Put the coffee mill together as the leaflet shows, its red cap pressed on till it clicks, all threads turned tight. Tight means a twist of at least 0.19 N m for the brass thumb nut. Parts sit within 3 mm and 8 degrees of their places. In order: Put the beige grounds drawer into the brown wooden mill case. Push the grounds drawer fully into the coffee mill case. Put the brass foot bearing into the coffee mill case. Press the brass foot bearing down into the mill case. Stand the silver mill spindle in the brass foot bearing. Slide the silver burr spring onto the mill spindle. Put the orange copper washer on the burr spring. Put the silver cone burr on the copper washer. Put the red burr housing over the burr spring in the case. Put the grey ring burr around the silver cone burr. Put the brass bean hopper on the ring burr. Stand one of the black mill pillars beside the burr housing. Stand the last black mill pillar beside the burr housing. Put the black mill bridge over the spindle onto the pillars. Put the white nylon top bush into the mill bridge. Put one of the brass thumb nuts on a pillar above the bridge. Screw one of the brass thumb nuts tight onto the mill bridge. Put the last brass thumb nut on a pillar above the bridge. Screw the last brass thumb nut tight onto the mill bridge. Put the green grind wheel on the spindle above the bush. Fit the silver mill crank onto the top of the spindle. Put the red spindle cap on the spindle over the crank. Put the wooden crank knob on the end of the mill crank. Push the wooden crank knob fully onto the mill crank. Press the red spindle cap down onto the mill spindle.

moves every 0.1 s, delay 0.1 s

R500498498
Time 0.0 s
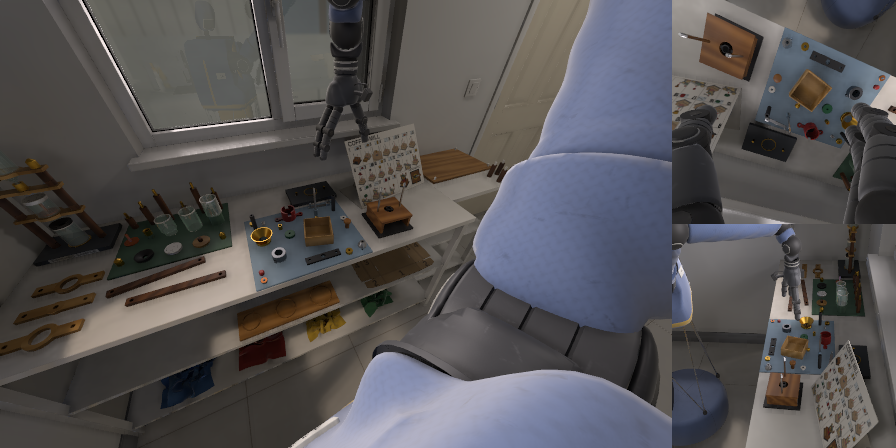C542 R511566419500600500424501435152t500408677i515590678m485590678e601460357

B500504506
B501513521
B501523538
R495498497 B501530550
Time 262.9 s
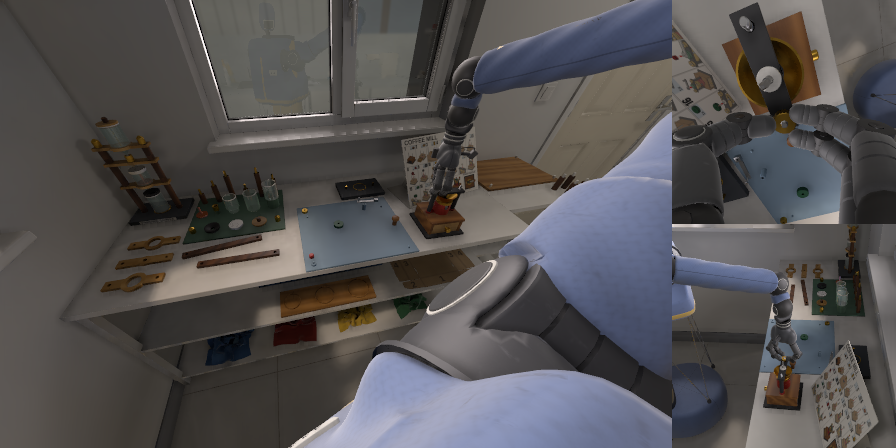C542 R597612425500600500469500405013t500480659i515515660m485517662e649488336

R499499499500524500500
R499499499500524500500
R499499499500524500500
R499499499500524500500
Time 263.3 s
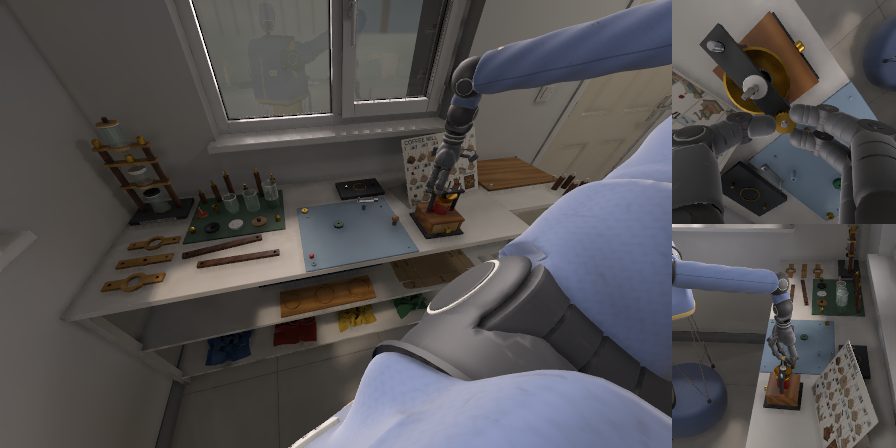C542 R597612425500600500442500419013t500480659i515515661m485517662e650490336

R499499499500523500500m500480487
R499499499500515500500
hold
hold
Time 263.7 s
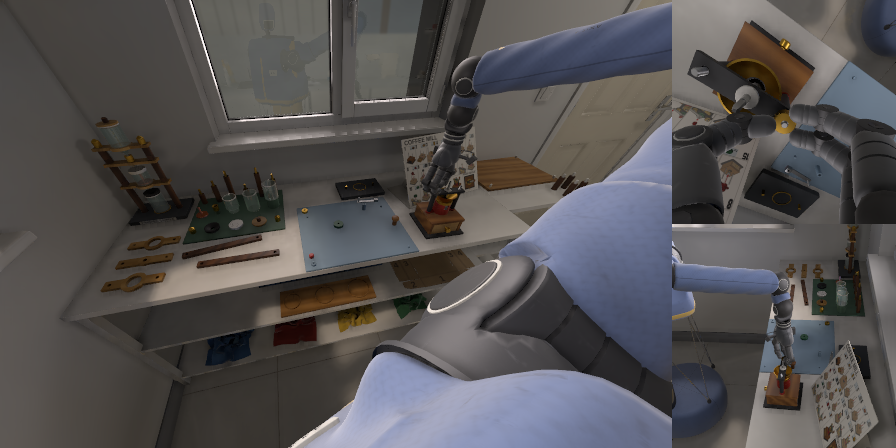C542 R597612425500600500423500436013t500480659i515515661m485517662e651493337

R500498499500500500500
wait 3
Rt500517490i500486492m500482489
R499499499t500508496i500494497m500492496
Rt500499500i500501500m500501500
R499499499501502500500t500498500i500502500m500502500
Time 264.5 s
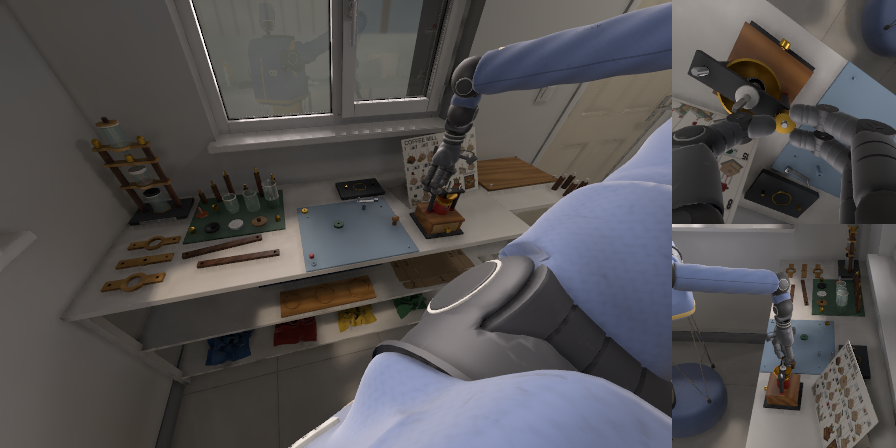C542 R597612425500600500424500436014t500480659i515515661m485517662e651493337

Rt500496500i500504500m500504500
Rt500495500i500505500m500505500
R499499499t500491500i500512500m500510499
Rt500494500
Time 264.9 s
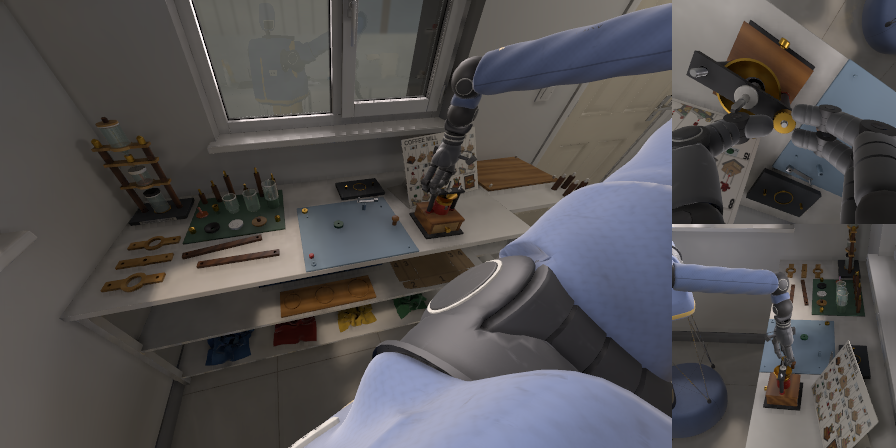C542 R597613425500600501422501437023t500475659i515519661m485521662e652493337

hold
hold
hold
Rm500500499
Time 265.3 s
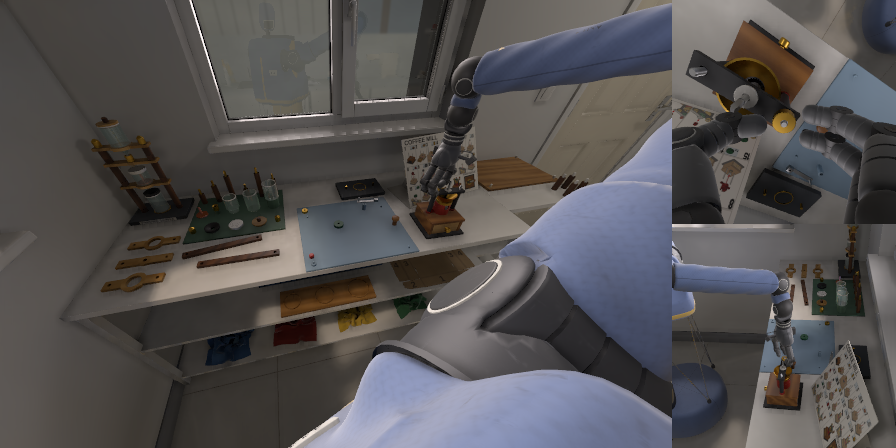C542 R597613425500600501422501437036t500470659i515528661m485528660e652493336

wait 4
R500497499
R500489499
R499479498e493485496
R492471499e484472497
R482470501e483477503
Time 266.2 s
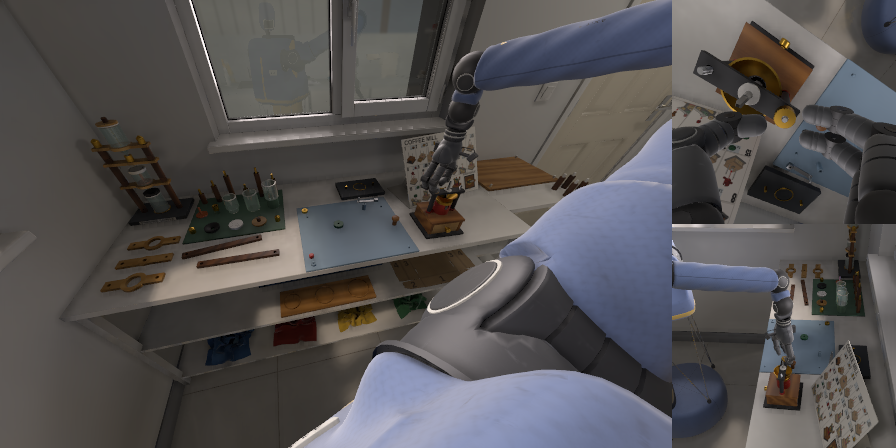C542 R596607425500600501422501437036t500470659i515528661m485528660e648486334

R468484504e486496517
R457505507499501501500e488513530
R451516508499502501500e486520538
R450518508500503501500e484520538
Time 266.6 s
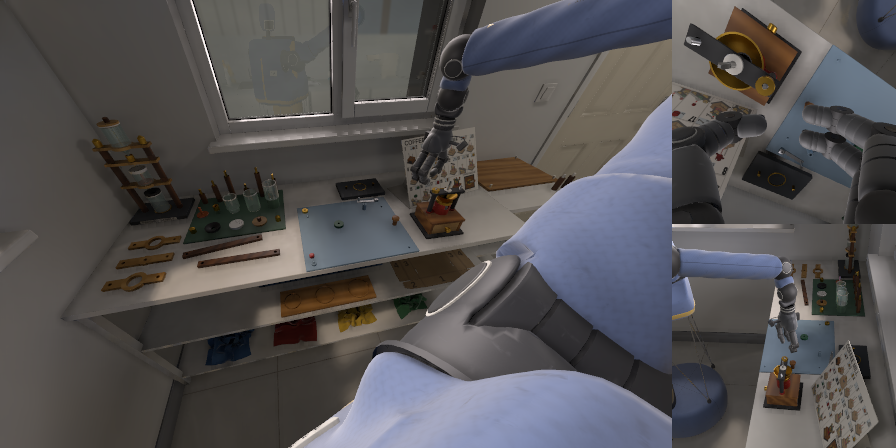C542 R581604428500600500422500438036t500470659i515528661m485528660e642487346

R453514506
R456512505501502501500
R458512505
R461512505500502501500
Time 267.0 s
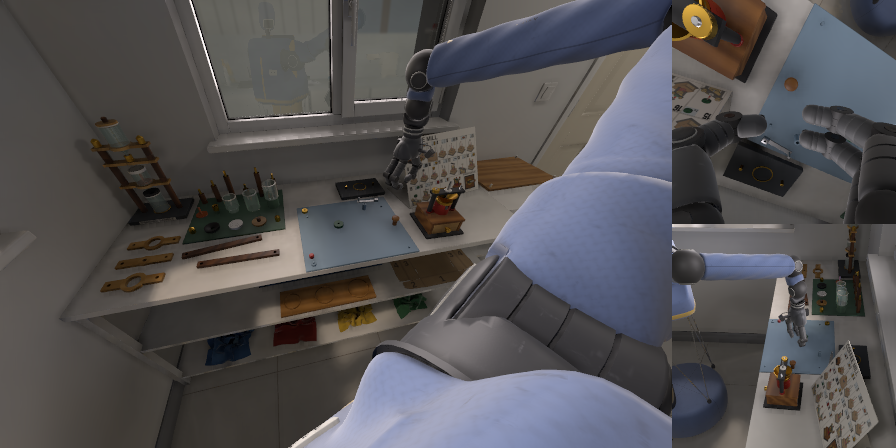C542 R561611432501600500420501440036t500470659i515528661m485528660e633492359

R461512505500502501500
R462511506
R462511506501502501500e476509525
R462511505e475509524
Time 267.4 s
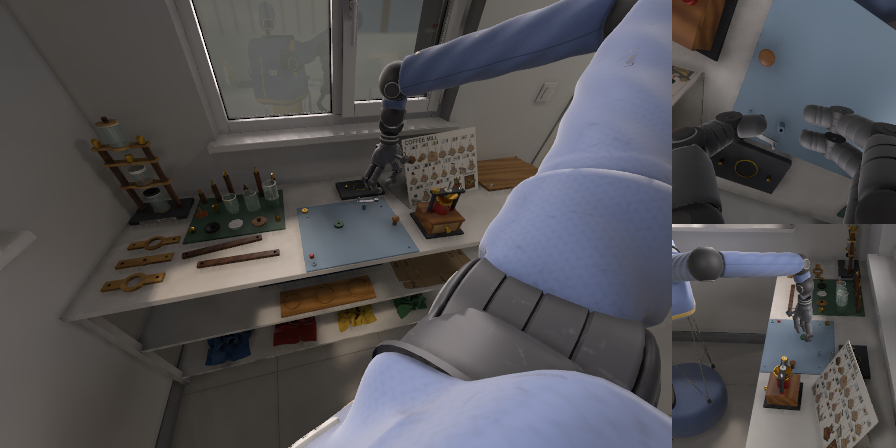C542 R545617435501600500419500442036t500470659i515528661m485528660e621493370

R461512506500502501500
R458512506500502501500
R454513507501502501500
R451514508501502501500
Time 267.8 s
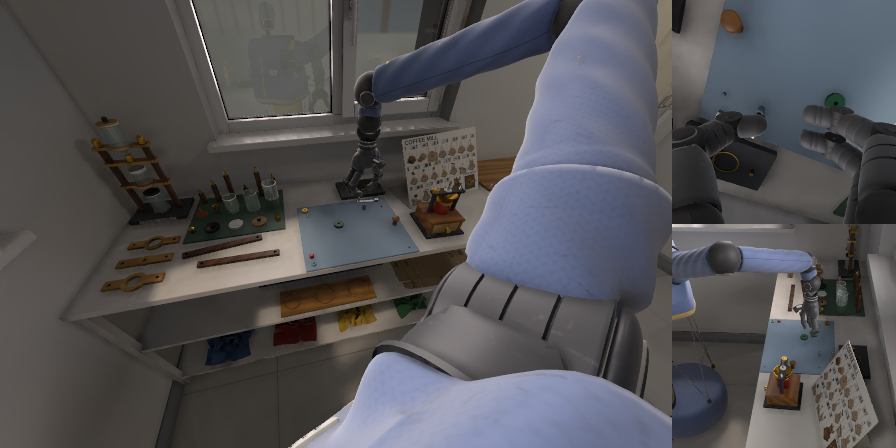C542 R527623438501600500417500445036t500470659i515528661m485528660e605492380

R450515508501502501500
R449515508501503501500
R450515507
R450515508500502501500
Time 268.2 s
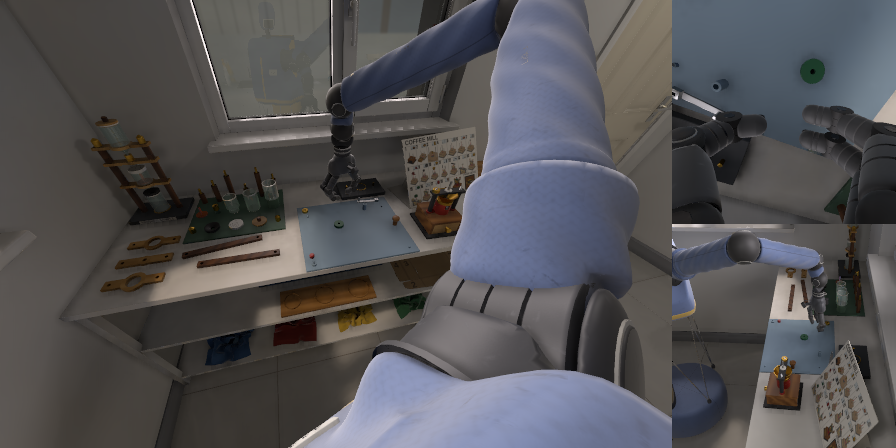C542 R505630442501600500415501448036t500470659i515528661m485528660e583492389

R450515508500502501500
R450515508501502502500
R453513508501502501500
R456512508
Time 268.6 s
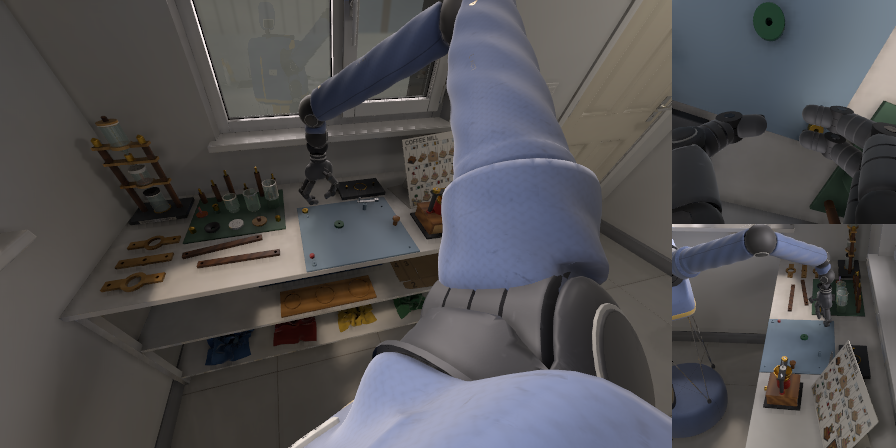C542 R484638445500600500413500451036t500470659i515528661m485528660e561495395

R468511505501501501500
R481510503
R493506501
hold
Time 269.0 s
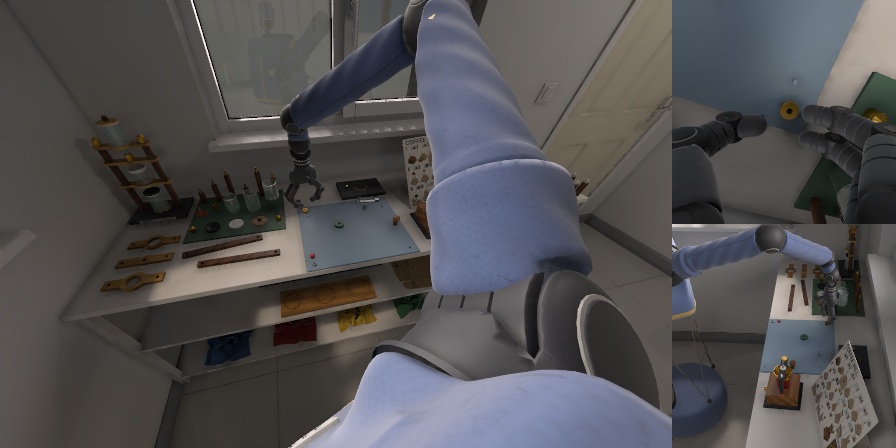C542 R472644448500600500412500452036t500470659i515528661m485528660e552498398

R500498499
hold
hold
R499504498
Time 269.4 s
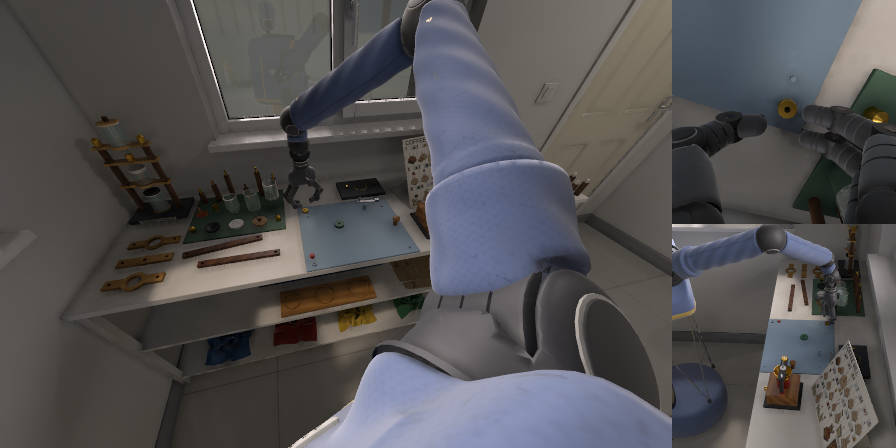C542 R472644448500600500412500452036t500470659i515528661m485528660e552498398

R499512496
R499518496
R500518497500499500500
R500514498
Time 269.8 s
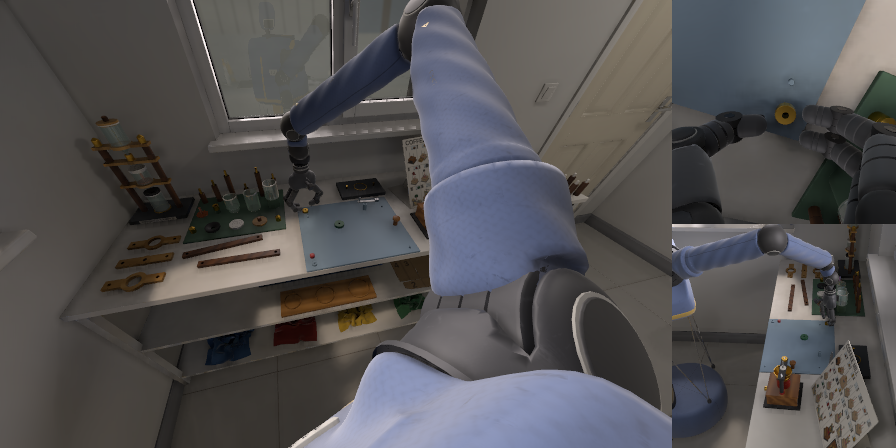C542 R471650447500600500413500452036t500470659i515528661m485528660e551502399

R500508498
R500503498
hold
hold
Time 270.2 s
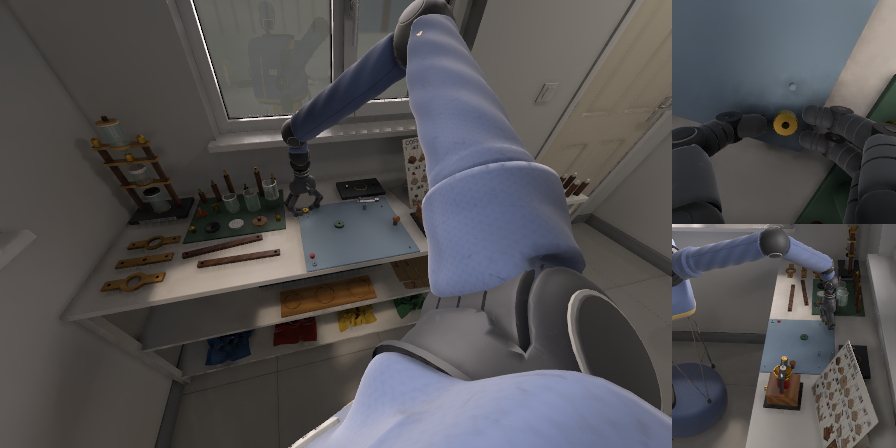C542 R471654447500600500413500451036t500470659i515528660m485528660e550504400

R500500499t500505500i500495500m500495500
hold
Ri500495500m500495500
Rt500503500i500495500m500495500
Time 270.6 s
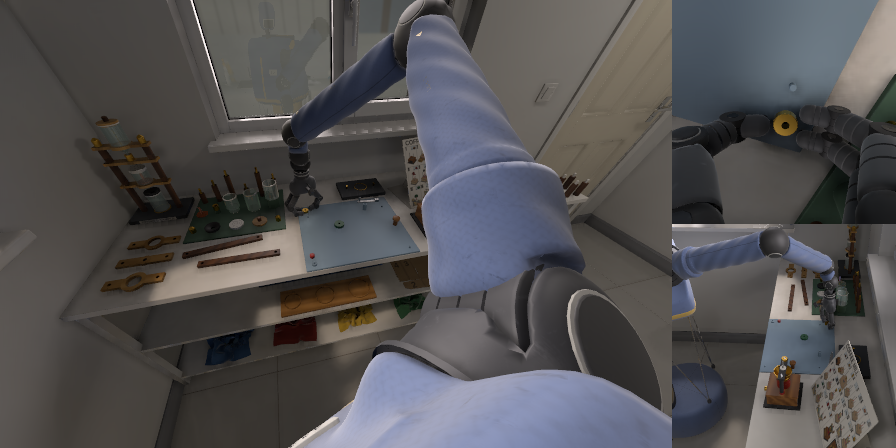C542 R471654447500600500413500451028t500474658i515525660m485524660e550504400

Ri500495500m500495500
Rt500503500i500495500m500495500
Rt500504500i500495500m500495500
Rt500504500i500495500m500495500
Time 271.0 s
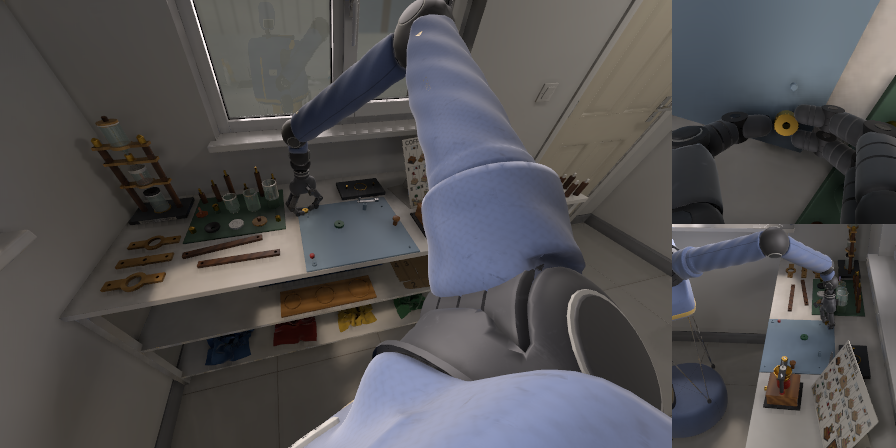C542 R471654447500600500413500451019t500477658i515519660m485518660e550504400

Rt500504500i500495500m500495500
Rt500499500i500499500m500495500
Rt500500499m500500499
Rt500502499i500498499m500499499
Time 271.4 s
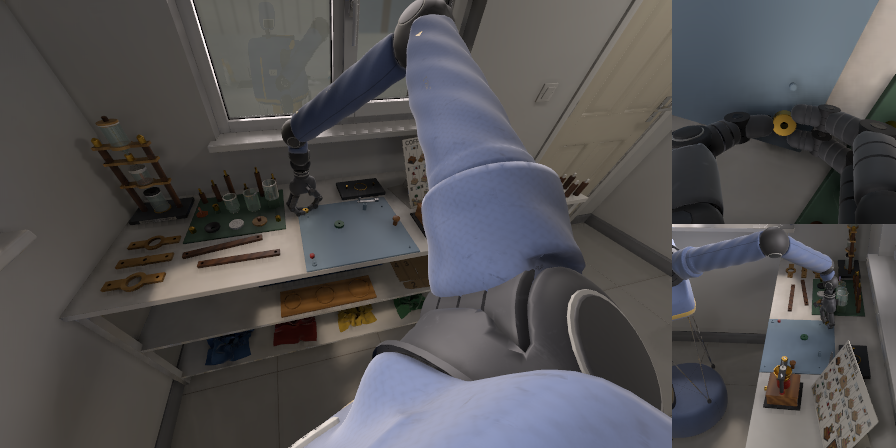C542 R471654447500600500413500451015t500477659i515516660m485514660e550504400

Rt500505499i500497499m500498499
Rt500505499i500497499m500497499
Rt500506498i500496498
R500498499i500495498m500496498
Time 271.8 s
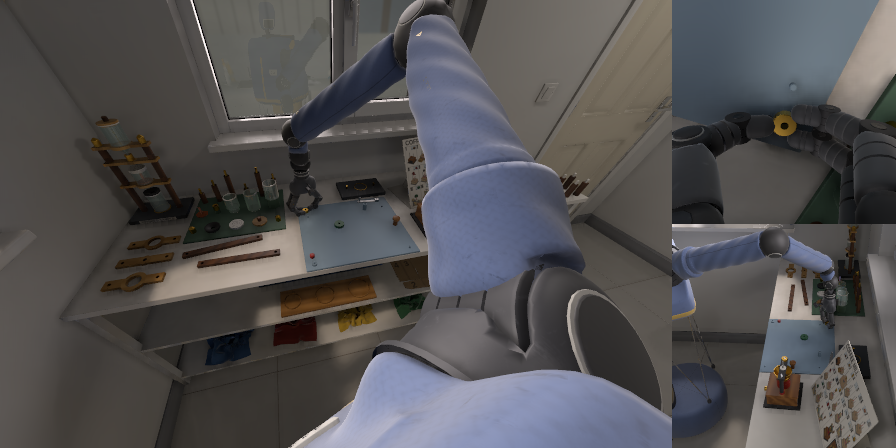C542 R471654447500600500413500451014t500479658i515516660m485515660e550504400

R500494499
R500487498
R502474498500498500500
R505461498500496500500e511484493
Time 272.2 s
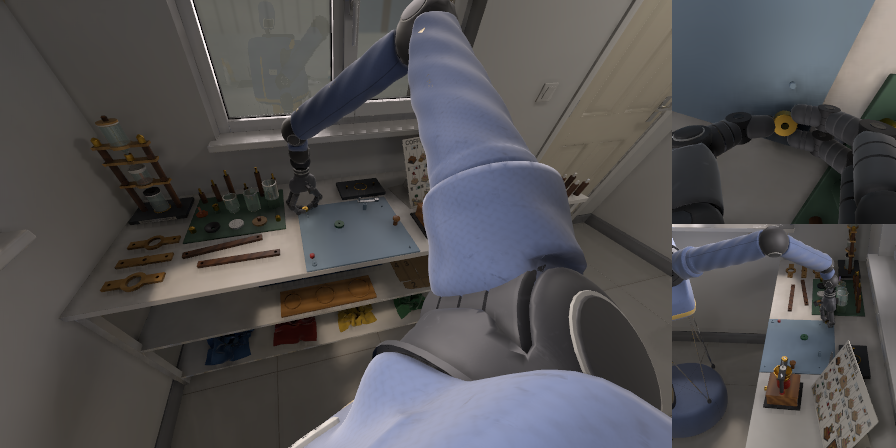C542 R472649447500600500413500450014t500479658i515516660m485515660e552501398

R513453498500494500500e519480490
R522453496500493500500
R532457495500492500500
R540463495500491499500
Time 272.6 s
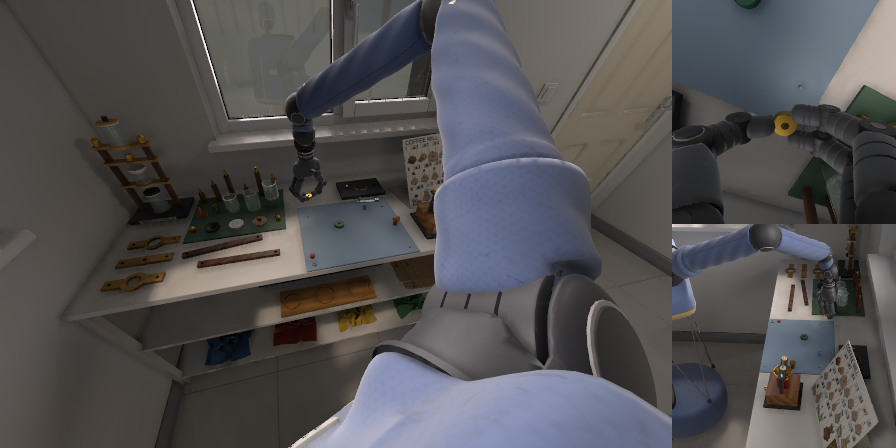C542 R481630446499600501419499441014t500479658i515516660m485515660e564490393

R545473494500491499500
R549478493500490499500
R551482493499489499500
R552482493499489499500
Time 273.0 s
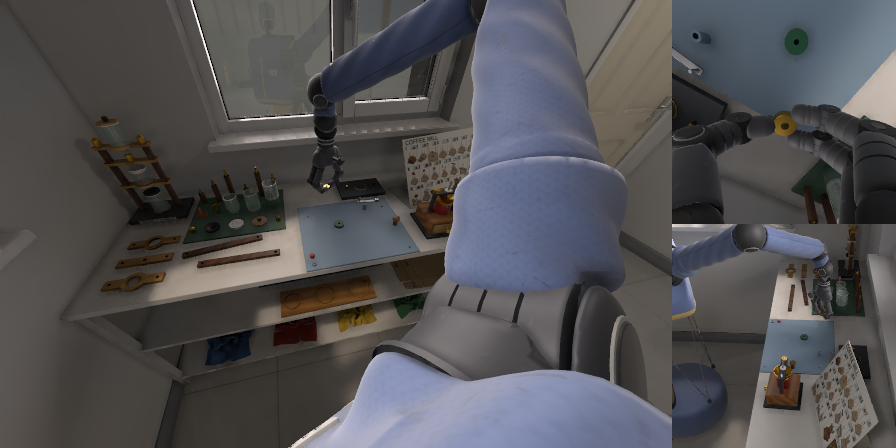C542 R501620443499600500429500430014t500479658i515516660m485515660e583484385

R552483492500489499500
R552483492500489499500
R552483492500488499500
R552482493499488499500
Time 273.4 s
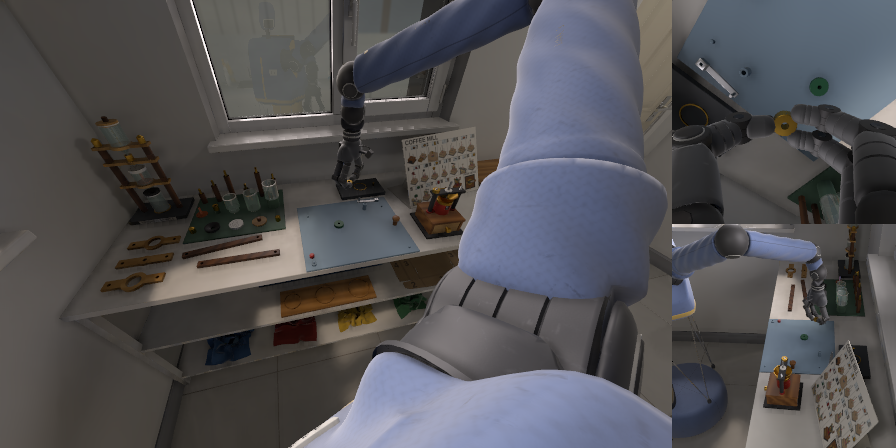C542 R523613441499600500442500419014t500479658i515516660m485515660e603483375

R551482493499488499500
R551483494500488499500
R553483493500488499500
R552482493500488499500
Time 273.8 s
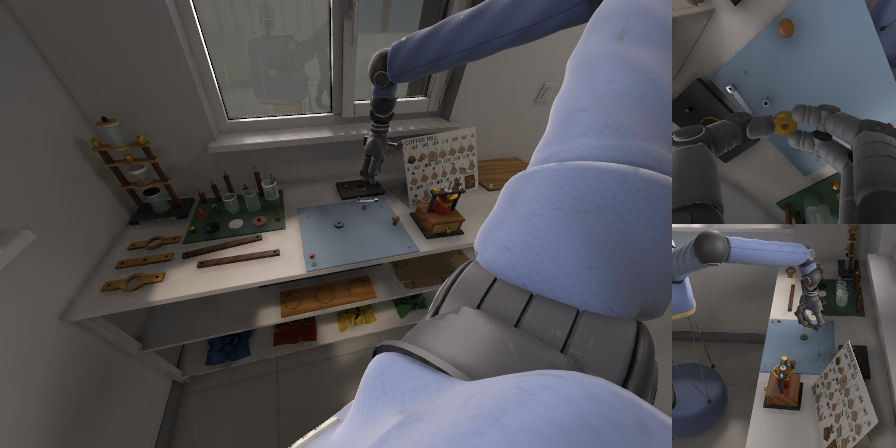C542 R545607438498600500457499410014t500480658i515516660m485515660e620483364

R552482493500488498500
R552482493500488498500
R552482493500488499500
R553482493500488499500
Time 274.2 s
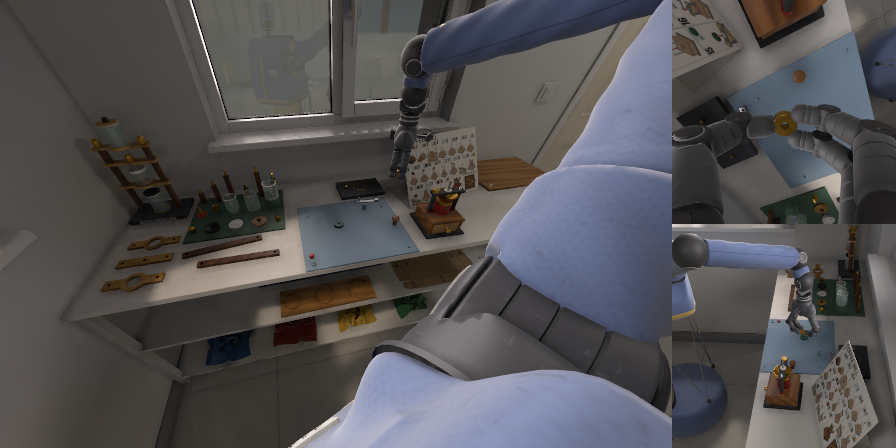C542 R568600435498600499474499403014t500480658i515516660m485515660e632480351

R553482493500488499500
R551482493500489499500
R552482494500489498500
R553482494500489498500
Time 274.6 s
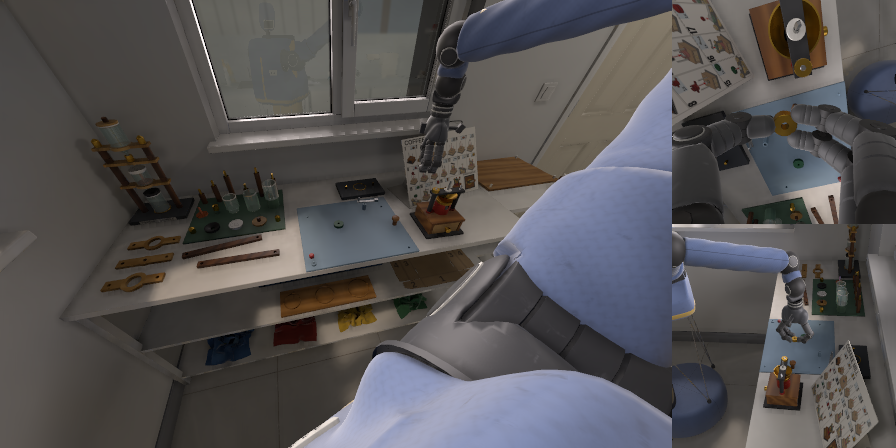C542 R587594433498600499489499401014t500480658i515516660m485515660e637477341

R553485493500490499500t500504499m500495498
R552492493500491499500
R549506493500491499500
R543520494500492499500
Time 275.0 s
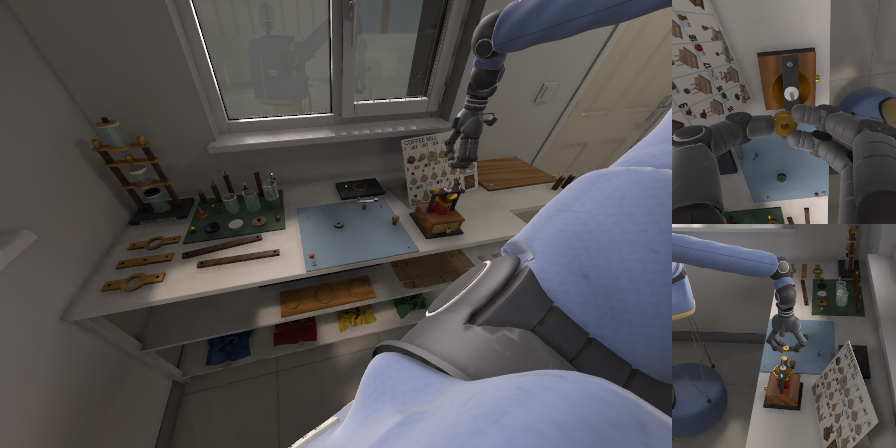C542 R612591430499600499506499400014t500479658i515516660m485515660e641471329

R530532496500493499500
R517537497500494499500
R506531497500496499500
R501519498501497499500
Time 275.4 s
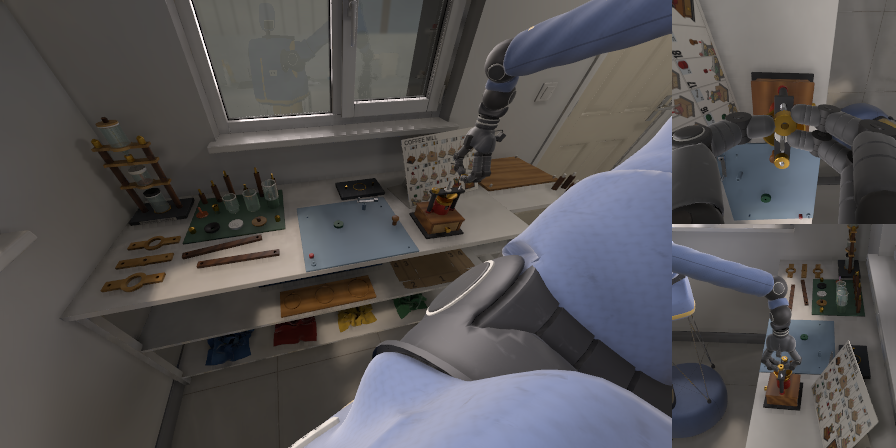C542 R621606429500600498515498401014t500479658i515516660m485515660e644477330

R499508497
hold
R500498499
hold
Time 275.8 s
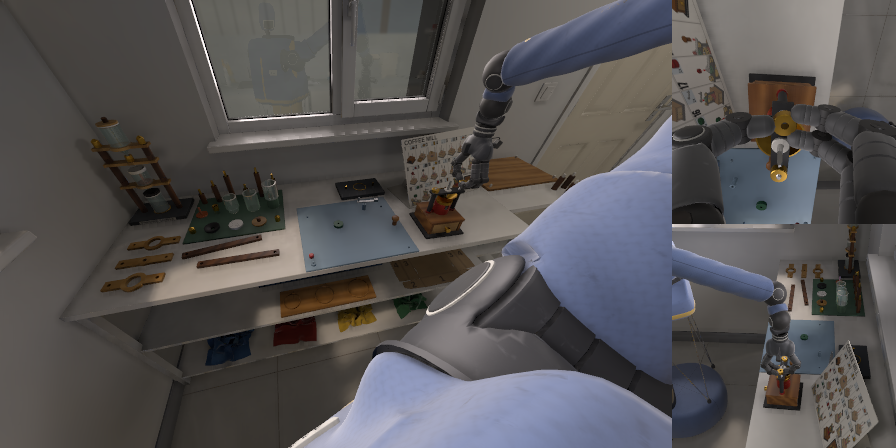C542 R621608429500600499516499401014t500479658i515516660m485515660e645478330

hold
hold
R500499499499500501500
R500501499497500502500
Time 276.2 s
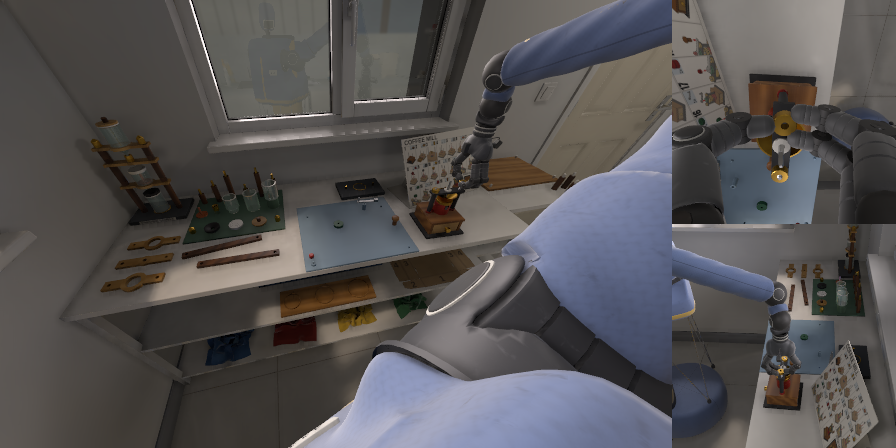C542 R621609429500600498516498401014t500479658i515516660m485515660e645478331

R500503500497500501500
R499504500
R499503499
R500503498
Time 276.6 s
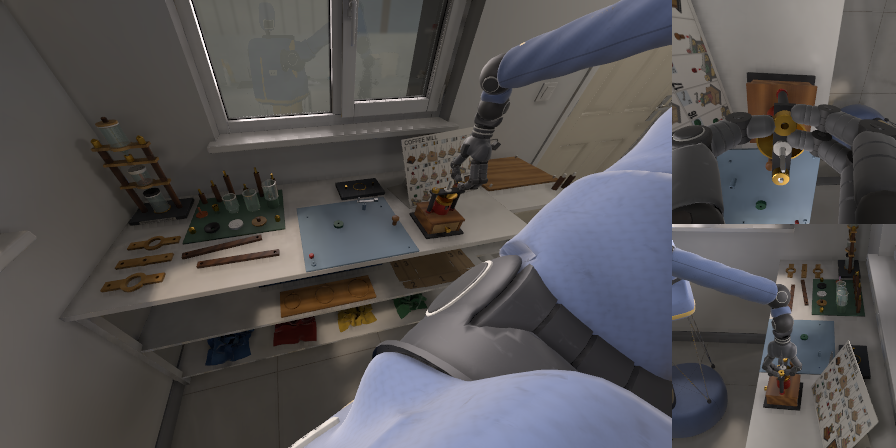C542 R621611430499600496516496401014t500479658i515516660m485515660e644479333

R500503498
R500503498
R500503498
R500503499
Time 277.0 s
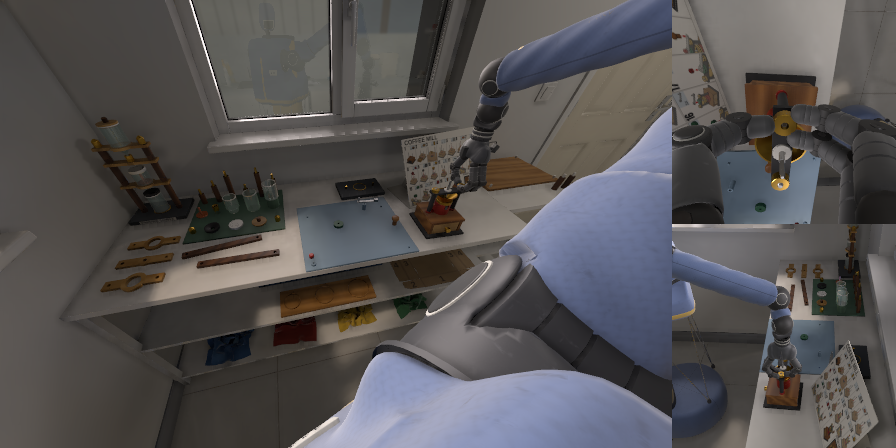C542 R621613429499600496516496401014t500479658i515516660m485515660e645480334

R500502499
R500498498
hold
hold
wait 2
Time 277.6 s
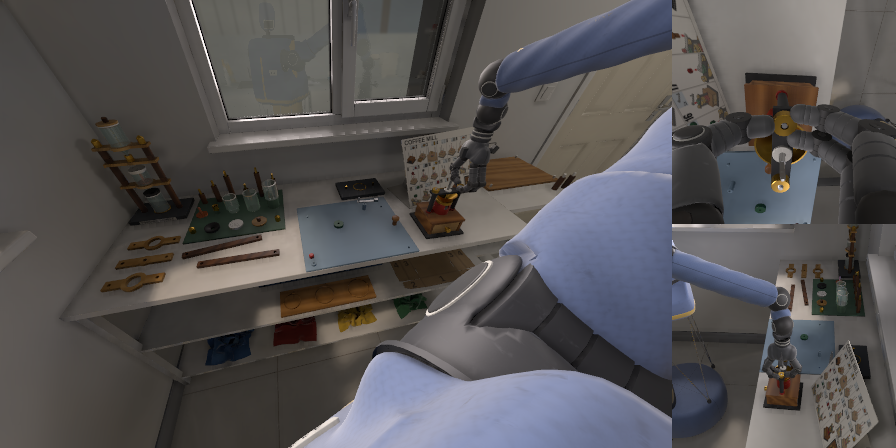C542 R621613429499600496516496401014t500478658i515516660m485515660e645481334

hold
Rt500502499i500497498m500497498
Rt500501500i500499500m500499500
Rt500499500i500501500m500501500
Rt500498500i500503500m500503500
Rt500497500i500504500m500504500
Rt500496500i500505500m500505500
Ri500503500m500503500
Rt500499500i500503500m500504500
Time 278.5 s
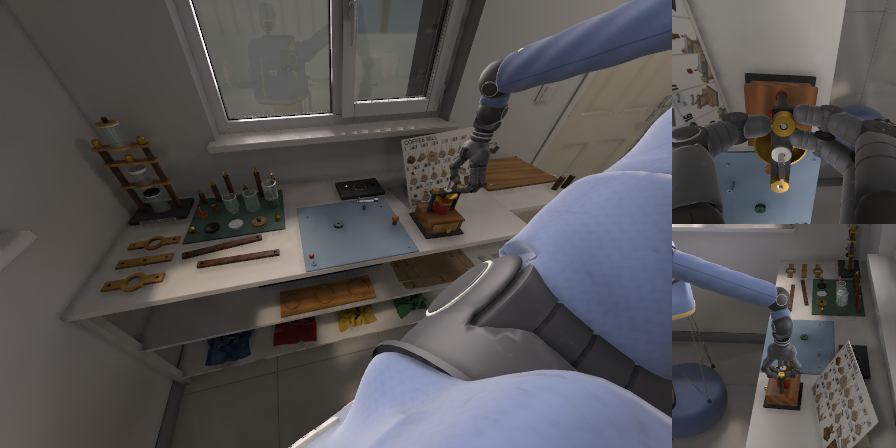C542 R621613429499600496516496401023t500475659i515520660m485519660e645480334

Rt500502500
hold
hold
hold
R500497499
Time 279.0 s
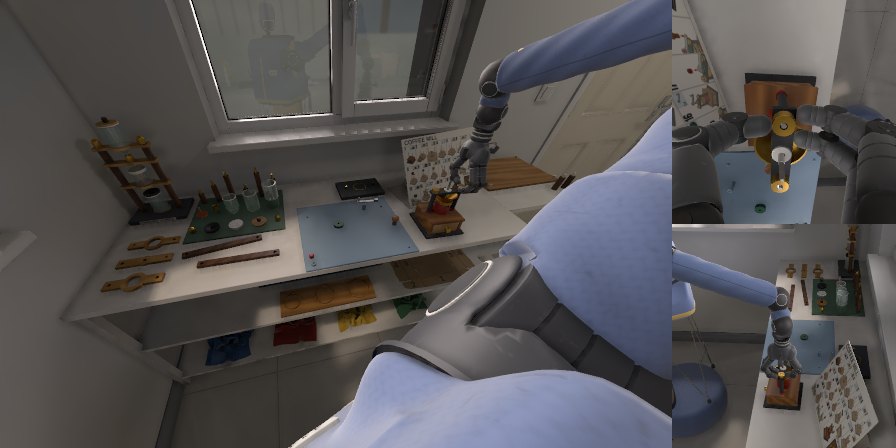C542 R621613429499600496516496401024t500476658i515522660m485522660e645480334

R500496499
R500495499501494500500
R500492499503477500500
R500490499505461500500
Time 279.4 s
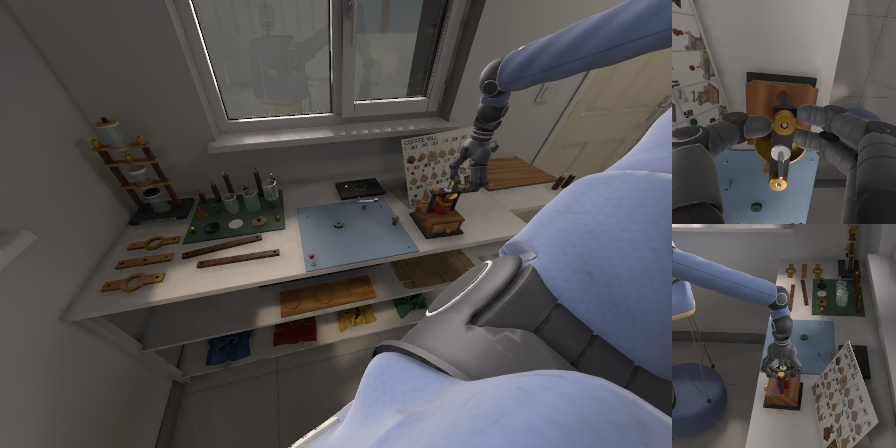C542 R621612430499600497531498405024t500476658i515523660m485522660e643478333

R499489498503455500500
R499491499501454501500
R500495499501453501500
R500498498501459501500
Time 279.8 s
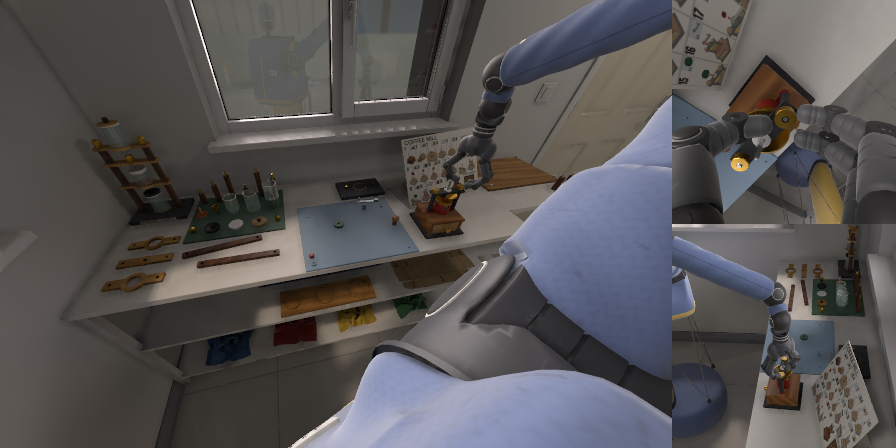C542 R621609430500600500585500447024t500476658i515523660m485522660e637469332

R500498498500477500500
hold
hold
Rt500502500i500498500m500498500
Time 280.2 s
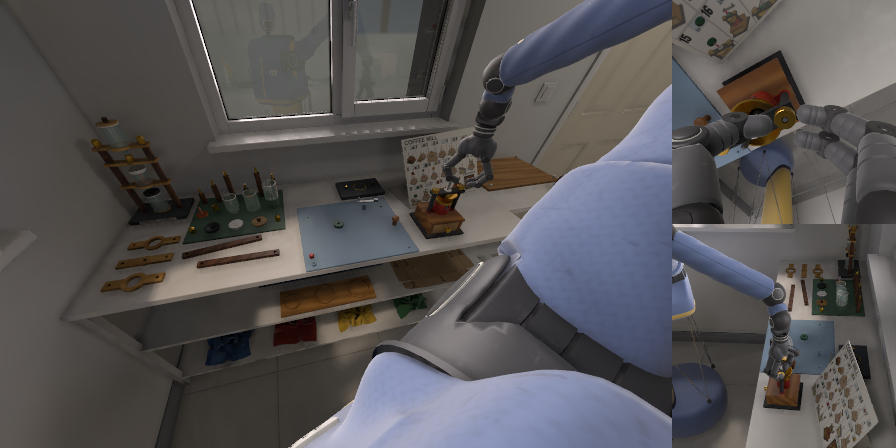C542 R621609430500600499594500465024t500476658i515523660m485522660e634467332

Rt500505500i500495500m500495500
Rt500505500i500495500m500495500
Rt500504500i500495500m500495500
Rt500503500i500495500m500495500
